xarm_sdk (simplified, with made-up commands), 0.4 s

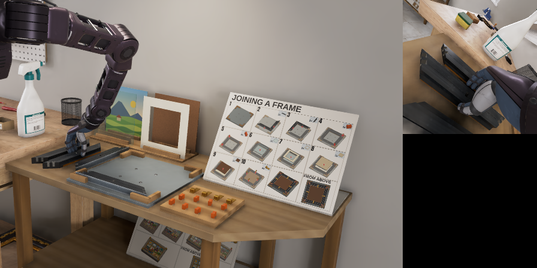R 463 -55 18, 0 0 -100, 26 97 0, 42, tips 13 12 104, 18 67 105, 4 67 105, -11 67 102, -23 68 92. Base. Camera -920 -857 585, 92 24 -29, 27 -96 6
arm.set_servo_cartesian([463.4, -55.1, 17.8, -180.0, 0.0, 165.0])
arm.set_gripper_position(447)
arm.move_thumb(12.6, 11.9, 104.4)
arm.move_index(18.1, 66.8, 105.5)
arm.move_middle(3.5, 67.0, 104.8)
arm.move_ring(-10.5, 66.8, 101.7)
arm.move_little(-23.5, 68.5, 91.9)
base.move(0.0, 0.0, 0.0)

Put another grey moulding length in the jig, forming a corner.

arm.set_servo_cartesian([463.1, -55.7, 13.6, -180.0, 0.1, 165.0])
arm.set_gripper_position(394)
arm.move_thumb(12.7, 17.3, 104.4)
arm.move_index(18.1, 61.2, 105.5)
arm.move_middle(3.5, 61.4, 104.8)
arm.move_ring(-10.5, 61.4, 101.7)
arm.move_little(-23.5, 63.1, 91.9)
base.move(-0.1, -0.2, 0.0)
